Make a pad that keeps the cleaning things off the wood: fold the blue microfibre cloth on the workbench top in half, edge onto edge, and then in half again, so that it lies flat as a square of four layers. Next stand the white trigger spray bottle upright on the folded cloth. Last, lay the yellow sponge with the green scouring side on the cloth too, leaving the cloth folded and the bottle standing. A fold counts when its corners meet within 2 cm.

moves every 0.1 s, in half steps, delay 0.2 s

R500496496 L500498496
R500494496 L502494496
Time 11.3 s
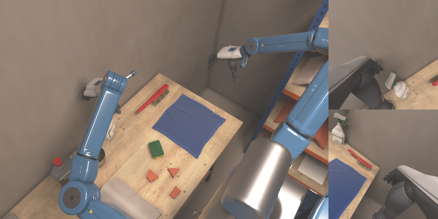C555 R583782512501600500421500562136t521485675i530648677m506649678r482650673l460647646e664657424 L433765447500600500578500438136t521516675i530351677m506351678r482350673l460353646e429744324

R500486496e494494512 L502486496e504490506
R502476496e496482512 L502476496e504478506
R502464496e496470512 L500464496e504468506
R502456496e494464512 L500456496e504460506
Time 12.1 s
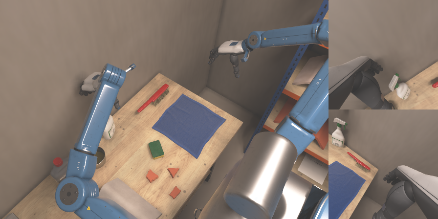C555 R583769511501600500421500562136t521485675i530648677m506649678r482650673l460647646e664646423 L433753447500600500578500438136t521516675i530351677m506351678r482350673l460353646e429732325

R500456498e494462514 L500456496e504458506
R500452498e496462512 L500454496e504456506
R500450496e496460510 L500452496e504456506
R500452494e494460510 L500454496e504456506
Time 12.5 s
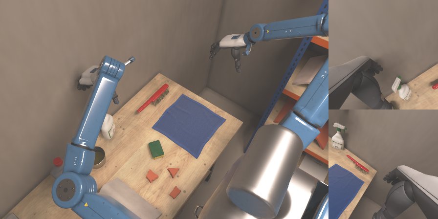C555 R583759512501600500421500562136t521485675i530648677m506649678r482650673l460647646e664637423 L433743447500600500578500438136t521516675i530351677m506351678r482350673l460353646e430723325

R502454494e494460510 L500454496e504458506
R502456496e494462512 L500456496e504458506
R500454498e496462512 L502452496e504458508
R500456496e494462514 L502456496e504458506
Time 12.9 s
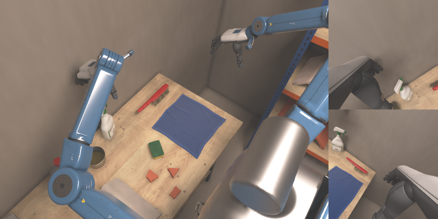C555 R583751512501600500421500562136t521485675i530648677m506649678r482650673l460647646e664628422 L433735447500600500578500438136t521516675i530351677m506351678r482350673l460353646e430714325

R500454496e494462512 L502456496e504458506
R502454496e494462512 L500456496e504458506
R500454496e494462512 L500454496e504458506
R500454496e494462512 L500454496e504458506
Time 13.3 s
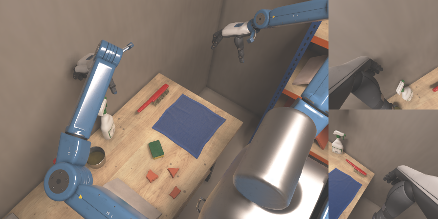C555 R583742512501600500421500562136t521485675i530648677m506649678r482650673l460647646e664619423 L433726447500600500578500438136t521516675i530351677m506351678r482350673l460353646e430705325

R500454496e494464512 L500456494e504460506
R502456496e496464512 L500456494e504460506
R500456496e496462512 L502454496e506458508
R500458494e494462514 L502458496e506458508
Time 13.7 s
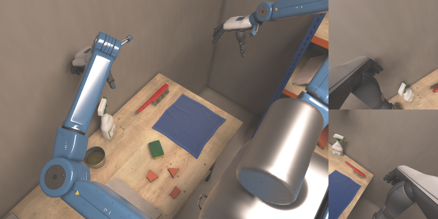C555 R583733512501600500421500562136t521485675i530648677m506649678r482650673l460647646e664610423 L433717447500600500578500438136t521516675i530351677m506351678r482350673l460353646e429697324

R500464496e494464518 L502466496e504464506
R502474496e494476518 L500476496e504474504
Re494490516 L500486496
hold
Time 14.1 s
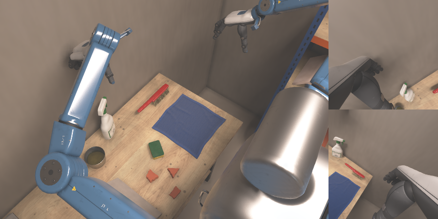C555 R583727512501600500421500562136t521485675i530648677m506649678r482650673l460647646e664603424 L433710447500600500578500438136t521516675i530351677m506351678r482350673l460353646e429689324

R500496496
hold
hold
hold
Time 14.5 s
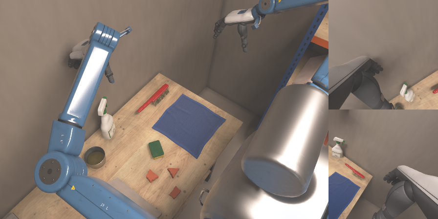C555 R583727512501600500421500562136t521485675i530648677m506649678r482650673l460647646e664602424 L433711447500600500578500438136t521516675i530351677m506351678r482350673l460353646e429689324

hold
R498498496
R494500498502498502500
R490502500504496502500
R486502500506494502500
R482504500506492502500e494516524
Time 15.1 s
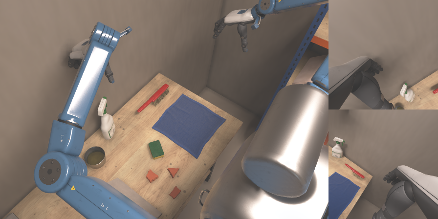C555 R582727512500600501420499561136t521484675i530648677m506649678r482650673l460647646e665603424 L433710447500600500578500438136t521516675i530351677m506351678r482350673l460353646e429689324

R478506500506490504500e496520526
R474508502508490504500
R472510502510490506500
R468512504510490506500e501530534
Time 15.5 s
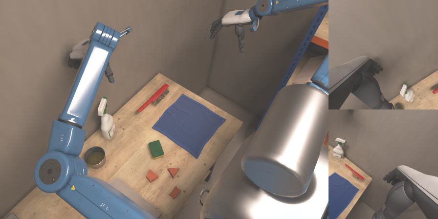C555 R578729513498600505417495556136t521484675i530648677m506649678r482650673l460647646e665606427 L433710447500600500578500438136t521516675i530351677m506351678r482350673l460353646e429689324

R466512503512488506500e499532536
R464512505514488506500e497534536
R462514505514488506500e501540538
R462516507516488506500e501544540
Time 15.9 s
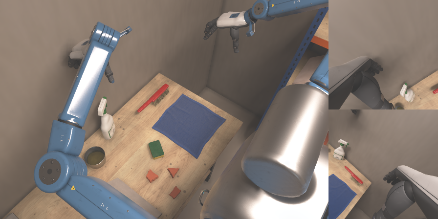C555 R570732515493599513413487547136t521484675i530648677m506649678r482650673l460647646e666611432 L433710447500600500578500438136t521516675i530351677m506351678r482350673l460353646e429689324

R460516509518488506500e503548540
R458516507518488506500e503552540
R460516509520488506500
R460518509520490506500
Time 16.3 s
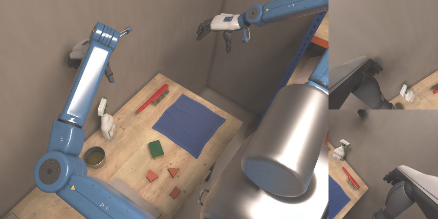C555 R562736518489597522410480539136t521484675i530648677m506649678r482650673l460647646e667619438 L433711447500600500578500438136t521516675i530351677m506351678r482350673l460353646e429689324

R462520511522490504500e505560540
R464520511522492502500e505566540
R464522513524492502500
R468526514524494500500
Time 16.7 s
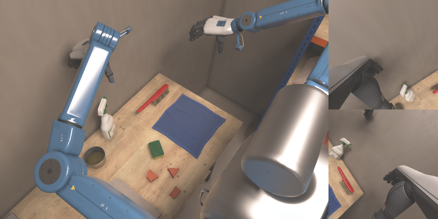C555 R554740522484593534408473529136t521484675i530648677m506649678r482650673l460647646e668628444 L433710447500600500578500438136t521516675i530351677m506351678r482350673l460353646e429689324

R472524514524496498500e503572536
R476526512522498496500e505578534
R480528510522498496500e506582532
R486530510522500492500e502580530
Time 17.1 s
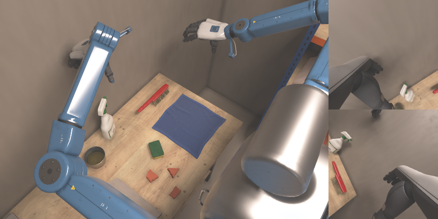C555 R547746527483585549407470521136t521484675i530648677m506649678r482650673l460647646e669642451 L433710447500600500578500438136t521516675i530351677m506351678r482350673l460353646e429689324

R488532508520500490500e502584528
R492536506518502488500e500586526
R498540504518502484500e502586522
R504542500516502482500e502588518
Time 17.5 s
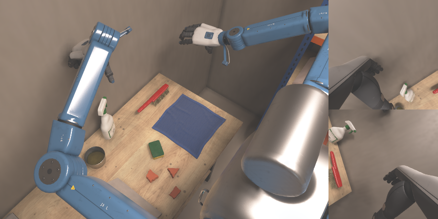C555 R544752530488580559405473517136t521484675i530648677m506649678r482650673l460647646e670656455 L433710447500600500578500438136t521516675i530351677m506351678r482350673l460353646e429689324

R508542498514500480500e502590514
R512546494512500478500e504592510
R514548490508500478500e506598506
R512546490504504480500e502602504 Le506494506
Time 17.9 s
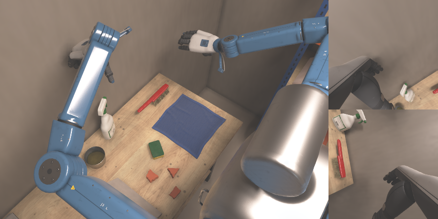C555 R546762531501573568402486516136t521484675i530648677m506649678r482650673l460647646e671671458 L433710447500600500578500438136t521516675i530351677m506351678r482350673l460353646e429689324

R506534494500508486500
R506532498494512492500e504618494
R506520500492514498500e502606490
R502512500490514502500e496596490
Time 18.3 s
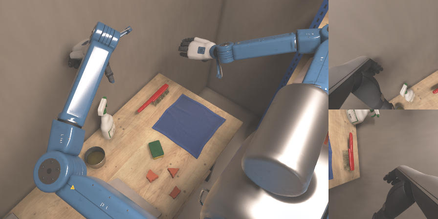C555 R547770531511572569402496519136t521484675i530649677m506649678r482650673l460647646e672690458 L433711447500600500578500438136t521516675i530351677m506351678r482350673l460353646e429688324

R506522494486514502500e496608484
R508524494486514502500e492606482
R510526490486512500500e488604480
R510526486486512500500e488598478
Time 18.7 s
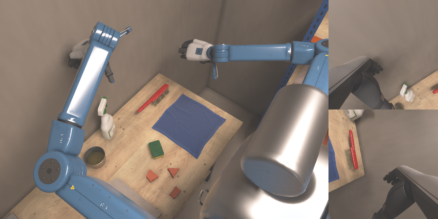C555 R549776531517579559405498530136t521484675i530649677m506649678r482650673l460647646e672706455 L433710447500600500578500438136t521516675i530351677m506351678r482350673l460353646e429688324

R510528482484510500500e484592478
R512530482482508500500e484586476
R512528480482508500500e480582476
R510526480482508502500e478578476
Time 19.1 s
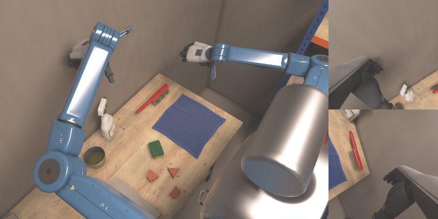C555 R551783528521585548407502537136t521484675i530649677m506649678r482650673l460647646e670723450 L433710447500600500578500438136t521516675i530351677m506351678r482350673l460353646e429688324

R506522480482510506500e476572478
R506518486480514510500e476566478
R506514488480516512500e474562478
R504512488482516512500e472556480
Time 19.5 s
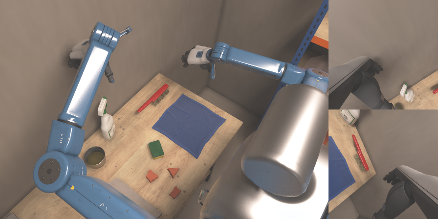C555 R552789524521592534410504543136t521484675i530649677m506649678r482650673l460647646e668736445 L433710447500600500578500438136t521516675i530351677m506351678r482350673l460353646e429688324

R504512488482514510500e474552482
R504510488484512510500e474548482
R504510486484512510500e474544482
R504512486484512510500e476540484
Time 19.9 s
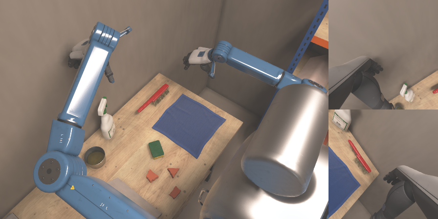C555 R553792522515597520414503551136t521484675i530649677m506649678r482650673l460647646e664747440 L433710447500600500578500438136t521516675i530351677m506351678r482350673l460353646e429688324

R504512486484510510500e476536486
R504512486486508508500e478532486
R502508486488508506500e478528488
R502506488490508506500e480526490
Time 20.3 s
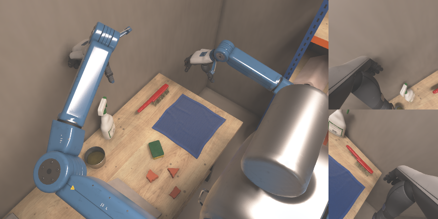C555 R553795519510599509418503556136t521484675i530649677m506649678r482650673l460647646e661754435 L433710447500600500578500438136t521516675i530351677m506351678r482350673l460353646e429688324

R502504490492506506500e482522492
R502504490492504504500e484516494
R502504490492504504500e484514498
R502502490e486512498
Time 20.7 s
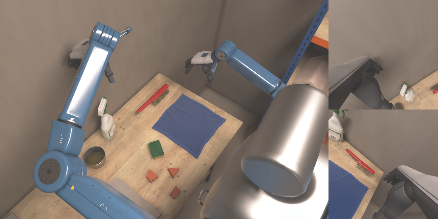C555 R553797517506600500420504560136t521484675i530649677m506649678r482650673l460647646e659759432 L433710447500600500578500438136t521516675i530351677m506351678r482350673l460353646e429688324

R502502492496502502500
hold
hold
hold
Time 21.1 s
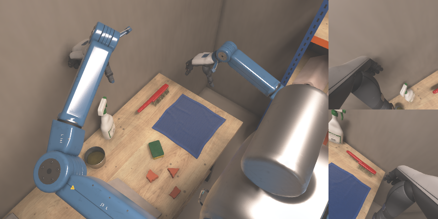C555 R554798516504600497421505561136t521484675i530649677m506649678r482650673l460647646e658761431 L433710447500600500578500438136t521516675i530351677m506351678r482350673l460353646e429688324

hold
hold
R500494494
R502492494
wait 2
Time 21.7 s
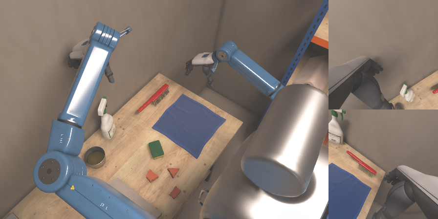C555 R553797515504600497421505561136t521484675i530649677m506649678r482650673l460647646e658760431 L433710447500600500578500438136t521516675i530351677m506351678r482350673l460353646e429688324

R500498496
hold
R498500498t500503501i500497501m500496500r500496500l500497501 L508512498t500497501i500503501m500504500r500504500l500503501
R496504498t500507501i500493501m500493500r500493500l500495503 L518532500t500493501i500507501m500507500r500507500l500505503
R492510500t500510501i500490501m500490500r500491500l500494503 L532560504t500490501i500510501m500510500r500510500l500506504
R488514500t500510500i500490500m500490500r500490500l500494503 L540580507t500490500i500510500m500510500r500510500l500506503
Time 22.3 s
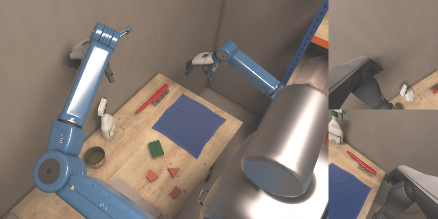C555 R553798515504600497421505561136t521486676i530646678m506647678r482647673l460645647e658761431 L434712447500600500578500438136t522514676i530354678m506353678r482353673l460355647e430690324

R484518502t500510500i500491500m500490500r500490500l501494503 L548594509t500490500i500509500m500510500r500510500l500506503
R484520504t500510500i500491500m500490500r500490500l500496502 L550598509500500498500t500490500i500509500m500510500r500510500
R482524504t500510500i500491500m500490500r500490500l500495502 L552598509t500490500i500510500m500511500r500510500l501505502e524556518
R480526504t500510500i500490500m500489500r500489500l500493503 L552600509498500498500t500490500i500510500m500511500r500510500l501506502e526550520
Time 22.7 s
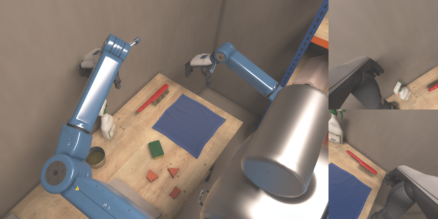C555 R551801516504600496421505561111t522500677i530632678m506633678r482634673l461635652e655762432 L442729450500600500578500438111t522500677i530368678m506367678r482366673l460362651e432701326

R478528504t500510500i500490500m500489500r500489500l500491502 L554598509t500490500i500510500m500510500r500510500l500507503e528550520
R476530506t500511500i500489500m500489500r500490500l500490501 L552600509t500489500i500510500m500510500r500510500l500508502e530554518
R476530506t500510500i500490500m500490500r500490500l500491500 L552598509t500490500i500510500m500510500r500511500l500510502e532554518
R476530504t500510500i500490500m500490500r500490500 L552598509t500490500i500510500m500511500r500511500l500510500e534552518
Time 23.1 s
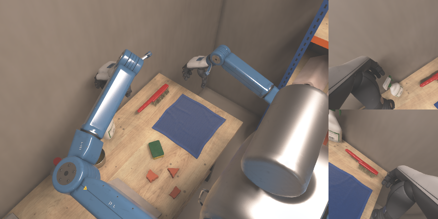C555 R546808518504600496421506561084t522513677i530619678m506619678r482619673l462623656e651764432 L453750452501600499578498438084t522486677i530381678m506381678r482380673l461371654e437712329

R480532504t500509500i500490500m500490500r500489500l499494499 L550598509500498498500t500491500i500511500m500511500r500511500l500509500e538552521
R480530506t500509500i500489500m500490500r500489500l500492500 L552600509t500491500i500511500m500511500r500510500l500509500e540552521
R482532504t500509500i500494500m500495500r500495500l500491500 L552598509t500491500i500506500m500505500r500505500l500510500e542552519
R482532504t500508500i500494500m500495500r500495500l500490500 L552600509500500500500t500492500i500505500m500505500r500505500l500510500e544550519
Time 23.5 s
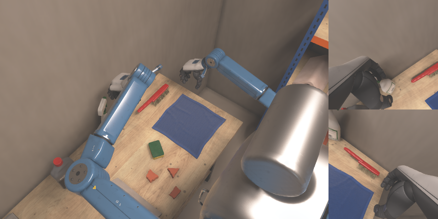C555 R542815520504600496421506561058t522526677i530605678m506605678r482606673l461613655e646767432 L464771455502600498579497438057t522474677i530395678m506395678r482395673l461385655e443722332

R484532502t500503500m500496500r500496500l500496500 L552598509t500499500i500504500m500502500r500504500l500509500e544542521
R486532502t500498500i500498500m499500500l500496500 L552598509t500491498i500509498m500505499l500506500e536520525
R486530502t500504499i500496499m500499499l500497500 L552596509t500499500i500501500m500502500l500501500e538518527
R488530502t500501500i500499500m500498500l500499500 L550598509500500498500t500496500i500501500m500501500l500501500e548532525
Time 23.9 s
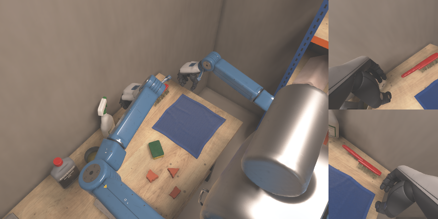C555 R538823521504600496421506561044t522533677i530598678m506599678r482598673l461603655e641769432 L476794458503600497579496438040t522465676i530405678m506402678r483402673l461398655e451730336

R492530500t500502500i500499500m500499500l500499500 L550598509t500491498i500503499m500502499e556544521
R496528498t500506499i500498499m500498500 L546598509t500501500i500498500m500499500e562552519
R498524496t500501500i500501500m500499500 L540596505e562556513
R500520496 L532594502m500499501
